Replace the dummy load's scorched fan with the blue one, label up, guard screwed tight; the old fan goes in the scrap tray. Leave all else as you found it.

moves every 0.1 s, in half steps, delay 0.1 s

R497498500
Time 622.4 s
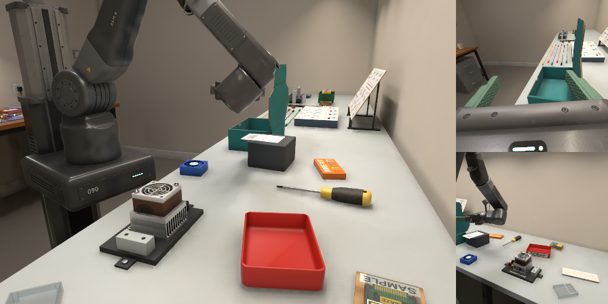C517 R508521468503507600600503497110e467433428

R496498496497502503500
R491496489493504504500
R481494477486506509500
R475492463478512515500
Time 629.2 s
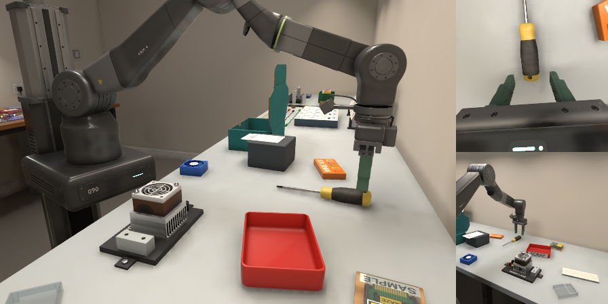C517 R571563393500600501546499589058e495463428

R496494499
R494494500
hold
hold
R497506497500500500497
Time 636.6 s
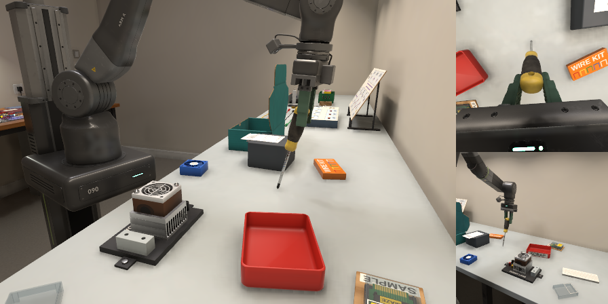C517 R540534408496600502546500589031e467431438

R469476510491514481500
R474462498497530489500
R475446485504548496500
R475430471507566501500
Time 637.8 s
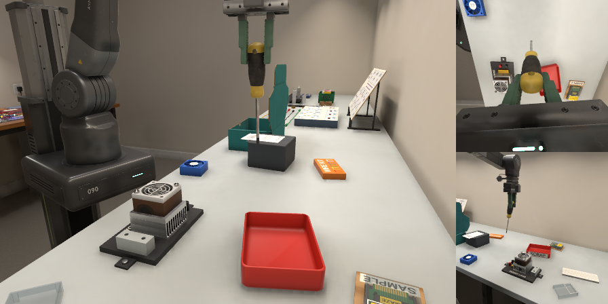C517 R512503392499600500595501468031e436417438

R412498454499592510500
R416496458498590511500
R421496459495590512500
R428498463495590512500
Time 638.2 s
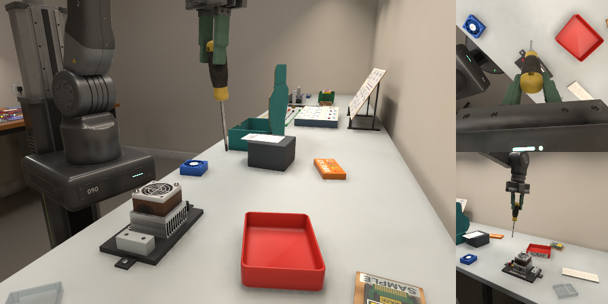C517 R492502381493600503552506415031e429415436

R435500467495588512500
R450508472493576513500
R464514480493562510500
R480516489495542506500
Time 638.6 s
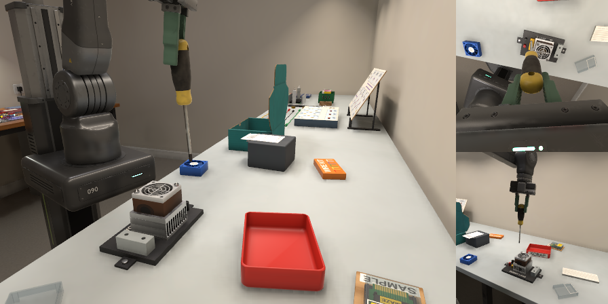C517 R479503374487599506495505400031e427415434

R490512496496524504500
R496506499499510501500
hold
R499498501500500500500
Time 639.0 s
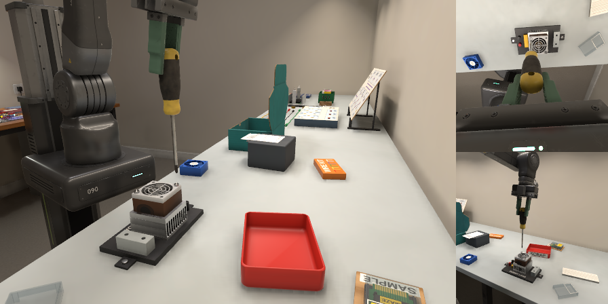C517 R476506372484599506467501406031e427415433

hold
R500500500
R500504500
R500510503
R500514503500500503500
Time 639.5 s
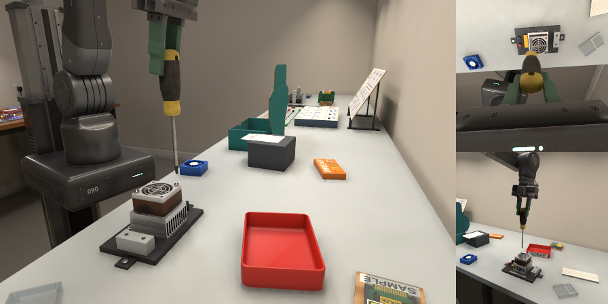C517 R476507372484599507467501406031e428415433

R500516503500498503500
R499518501
R499516501
R499512501
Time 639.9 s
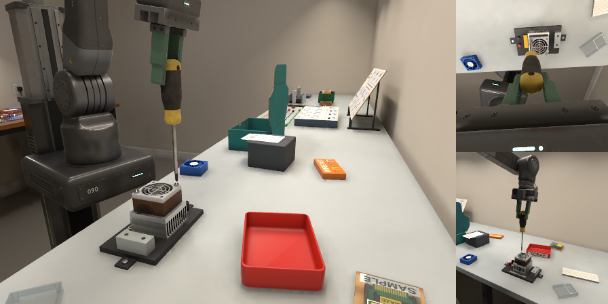C517 R476510372483598507468501405031e429416432

R499508501500494500500
R499508499500466500500
R498508496500434500500
R498508493500412500500
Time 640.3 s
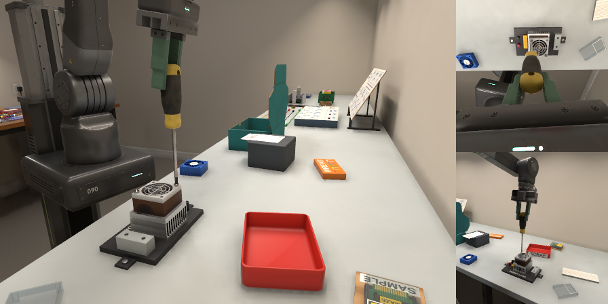C517 R476512372482598505478501402031e430416432

R500508492500402500500
R503508491500398500500
R504508493500396500500
R504508493500396500500
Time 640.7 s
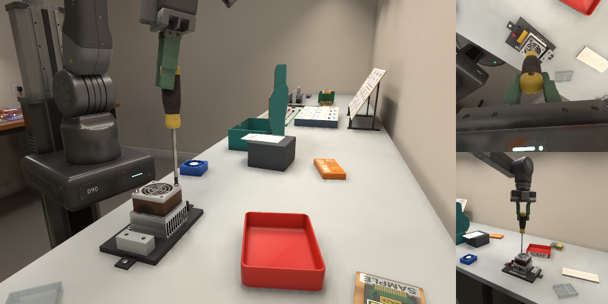C517 R476512370483598492547501412031e427415435

R505508494501396499500
R507508496500396500500
R508508497500398500500
R510508498500398500500
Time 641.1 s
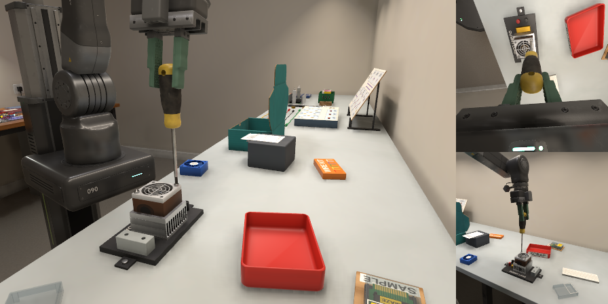C517 R477512369494598483596501471031e423414438

R510508501500396500500
R509508503500396500500
R507508504500396500500
R507508507500396500500
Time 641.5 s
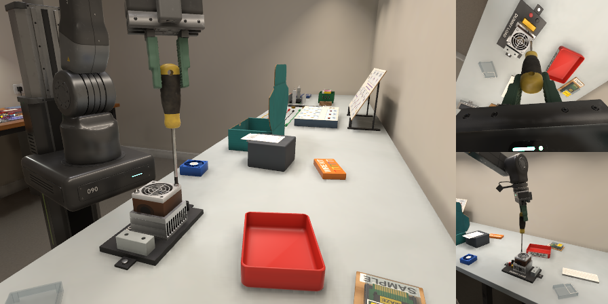C517 R479512369508598484589501546031e419413440

R506508508500398500500
R504508507500398500500
R503508508500396500500
R502508510500396500500
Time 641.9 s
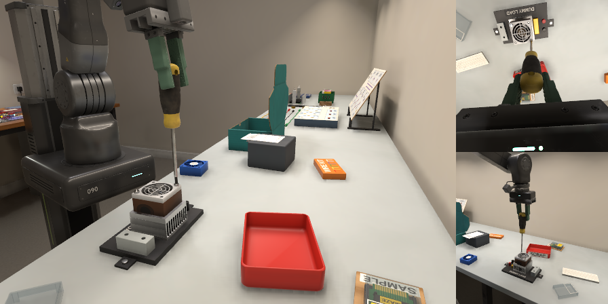C517 R481512370517598494531500595031e419413439

R500508511499396499500
R496508510499396499500
R496508510500398500500
R496508507500398500500
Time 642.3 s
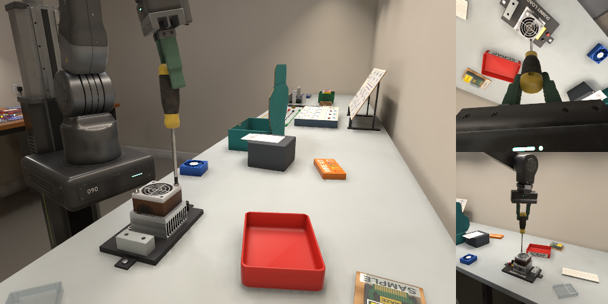C517 R480511372516598508455501589031e421414435

R493508507500396500500
R492508506499396499500
R490508505499396499500
R490508502500396500500
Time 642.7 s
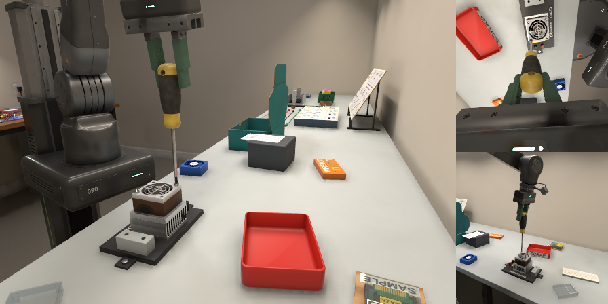C517 R479511374506598517405500532031e425415432

R492508500500398500500
R493508499500406500500
R493508499501418499500
R496508499501450499500
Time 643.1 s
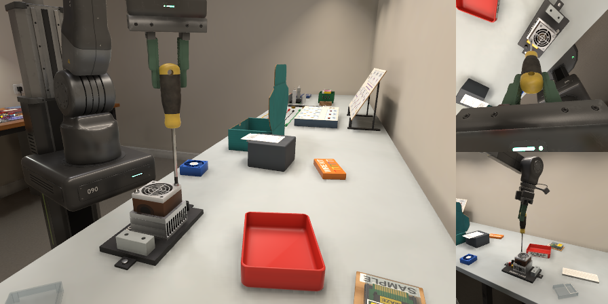C517 R477511374492598517409500459031e429416430

hold
hold
R500502503499504499500
R502494504500514500500
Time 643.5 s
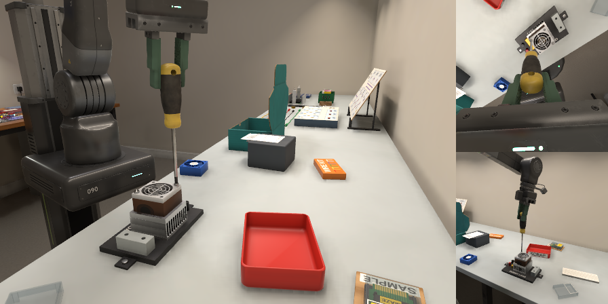C517 R477511373489598515420500440031e430416430

R510484507497538503500
R519478509493562507500
R527480509491584513500
R536486506491598516500
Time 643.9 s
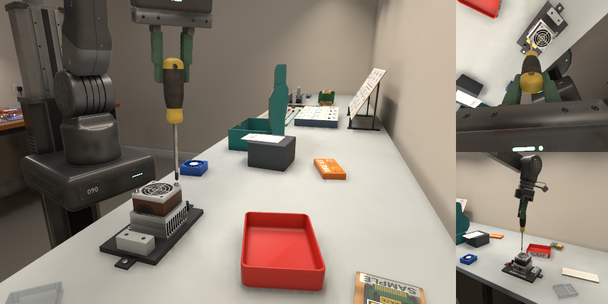C517 R478509374490598515409498458031e429416431

R537494499489604517500
R532498492488606516500
R525500482486606515500
R516504474486606517500
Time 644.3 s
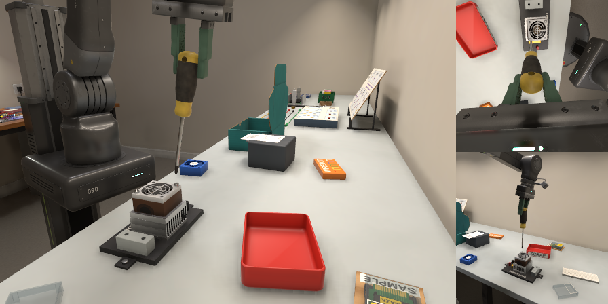C517 R487507374489598515410484540031e434417429

R510506469486606517500
R506506464486606515500
R496504463486606515500
R487504461485606516500
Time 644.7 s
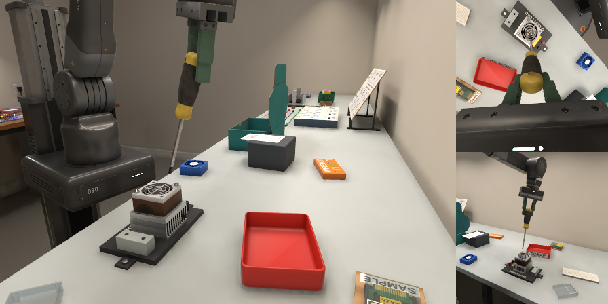C517 R490509367489598514469483594031e438420425

R482504461485606516500
R476502464486606515500
R468500467485606513500
R461498472484606515500
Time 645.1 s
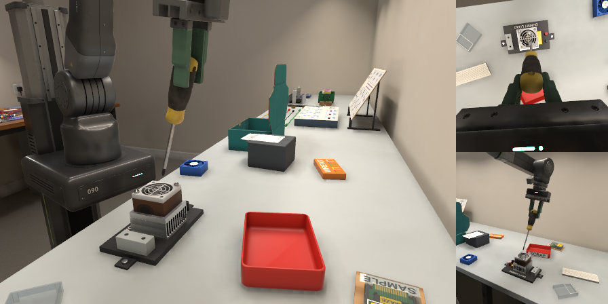C517 R486510358488598513548494587031e440422420

R457496479484606515500
R454496485485606513500
R453494492485606513500
R452494499486606515500
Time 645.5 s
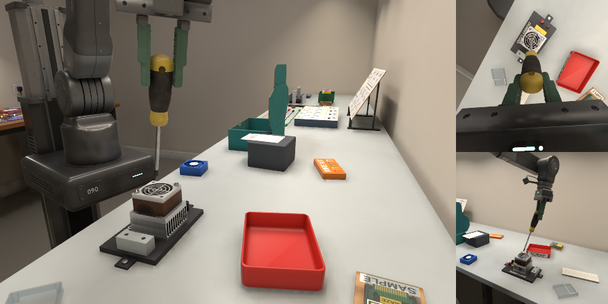C517 R477509353487599511596510525031e436421419

R454492506484606515500
R455490513484606515500
R460492523483606512500
R465492525483606512500
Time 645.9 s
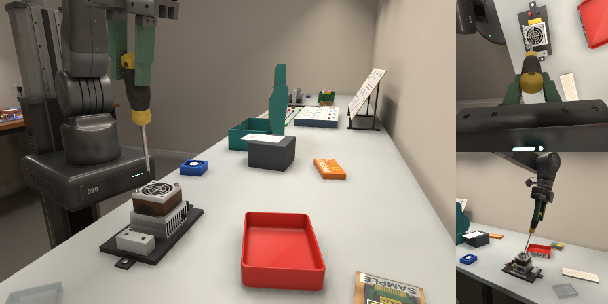C517 R467508354486598511582518446031e431418422

R471492531483606512500
R477492533483606512500
R487494534483604512500
R494496533483600512500
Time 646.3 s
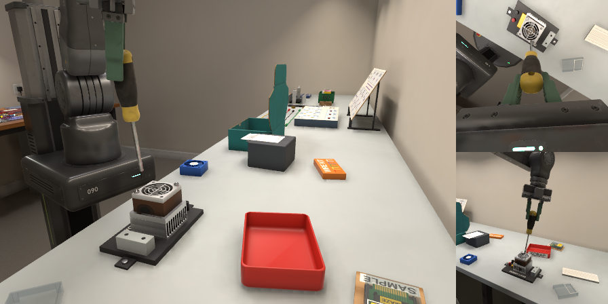C517 R461507360485598510516512402031e425416428

R498496526486578509500
R501498517492554506500
R500498508496528502500
hold
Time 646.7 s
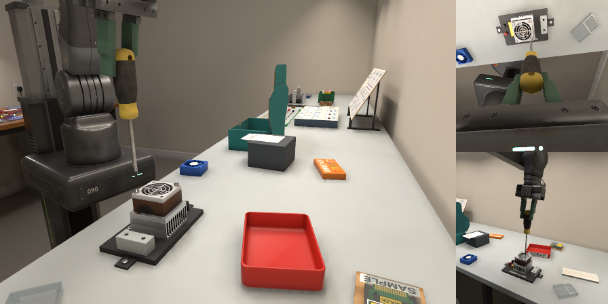C517 R460506365484598509457502410031e423415432

hold
R499500501500500500500
hold
R499504501
R500508500
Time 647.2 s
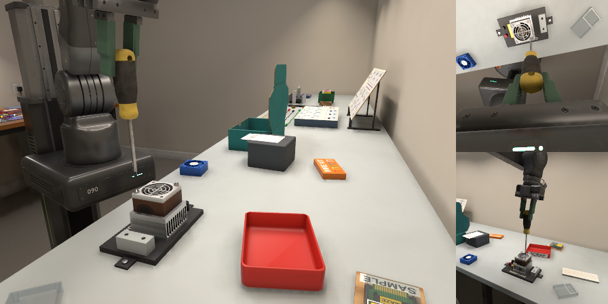C517 R460506365485598509454501411031e423415432

R501514501499500501500
R500518503
R499518501
R499516501
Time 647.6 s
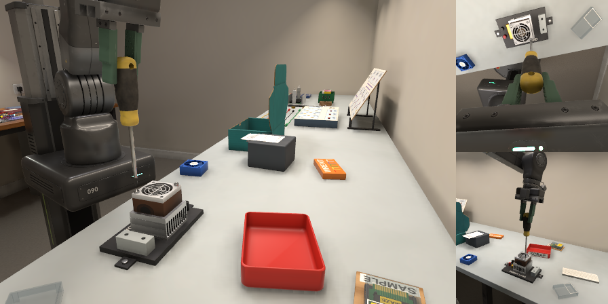C517 R461509366484598509454500411031e424415431

R499512501
R500508500500494500500
R499510499500466500500
R497510494500434500500
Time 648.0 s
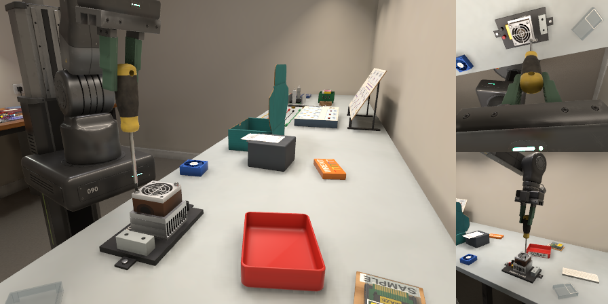C517 R460511365484598509454500411031e424415431

R498508493500412500500
R500508492500400500500
R501508490500396500500
R503508491500396500500
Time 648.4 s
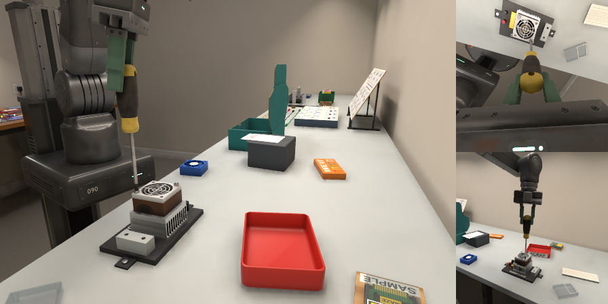C517 R460512364482598497515500401031e423414433

R504508493500398500500
R505508494500398500500
R507508493500396500500
R508508494500396500500
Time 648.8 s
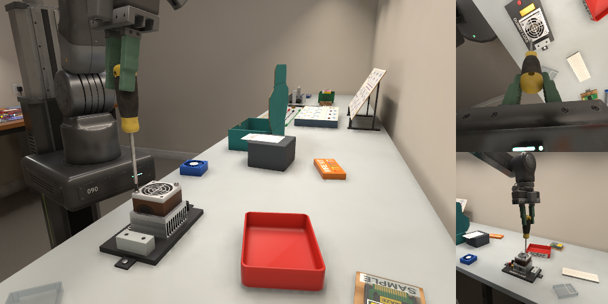C517 R461512362489598485580500440031e419413437

R508508497500398500500
R510508498500398500500
R510508501500396500500
R510508504500396500500
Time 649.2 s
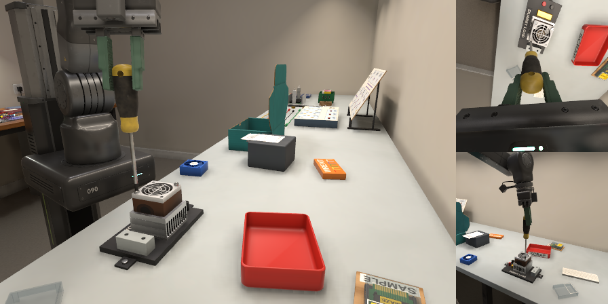C517 R463512362502598482599500513031e416413440

R509508505499396499500
R507508507499396499500
R507508507500398500500
R506508508500398500500
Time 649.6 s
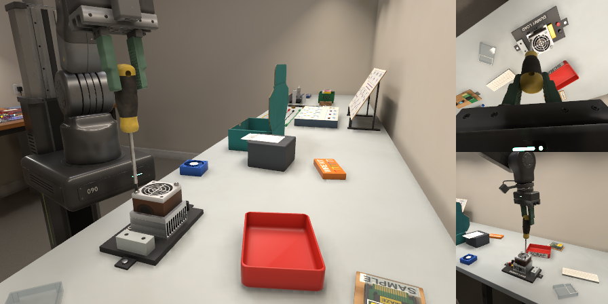C517 R465512363515598489561500579031e414413440

R503508508500396500500
R502508510499396499500
R499508510499398499500
R499508510499396499500
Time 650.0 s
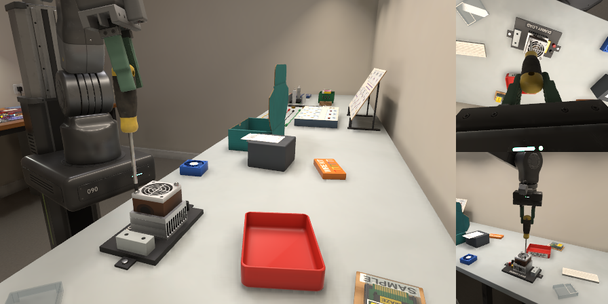C517 R465512364518598502488500599031e416413437

R497508509500396500500
R496508507500396500500
R493508507500396497500
R492508506500398497500
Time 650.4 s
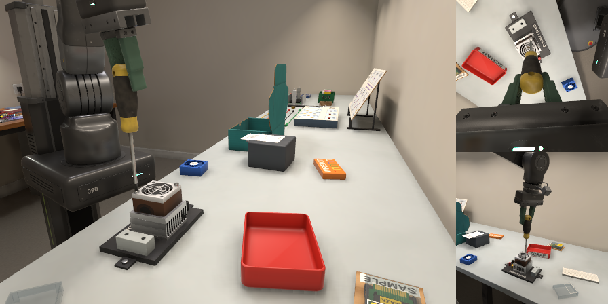C517 R465512366511598515421499562031e420414432

R492508503500398497500
R492508503500398500500
R492508500500404500500
R493508499501418499500
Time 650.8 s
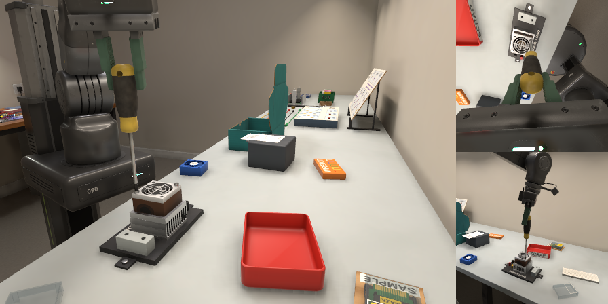C517 R463512367498598518401500490031e423415430

R496508499501450499500
hold
hold
hold
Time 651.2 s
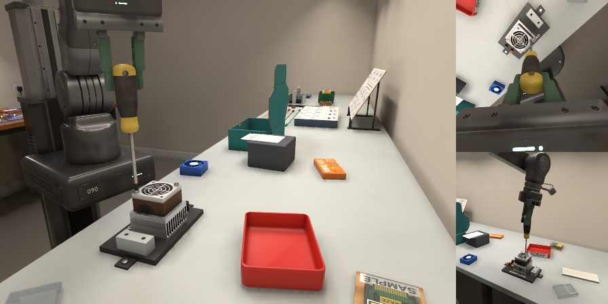C517 R462511366491598516412500452031e424415429

R500502503500504500500
R503494506500510500500
R513476512497522500500
R529458524496536502500
